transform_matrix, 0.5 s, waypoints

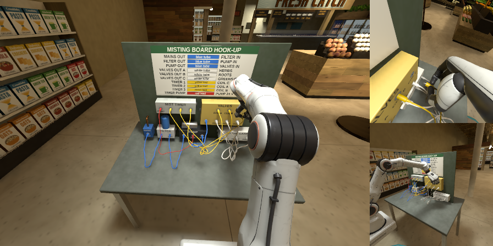R 758 -175 1098, 33 15 -93, 2 -99 -15, 0, tips 25 53 155, 26 78 157, 9 64 88, -14 62 79, -31 60 72. Base. Camera 30 159 1584, 80 3 -59, 4 -100 0
matrix: 0.945 0.024 0.326 0.758 -0.025 -0.989 0.148 -0.175 0.326 -0.148 -0.934 1.098; gripper: 0.000; thumb: 0.025 0.053 0.155; index: 0.026 0.078 0.157; middle: 0.009 0.064 0.088; ring: -0.014 0.062 0.079; little: -0.031 0.060 0.072
base: 0.000 0.000 0.000

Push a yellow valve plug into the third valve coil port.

matrix: 0.938 0.002 0.345 0.774 -0.056 -0.986 0.158 -0.183 0.341 -0.168 -0.925 1.098; thumb: 0.028 0.072 0.144; index: 0.029 0.060 0.146; ring: -0.014 0.062 0.078; little: -0.031 0.060 0.071
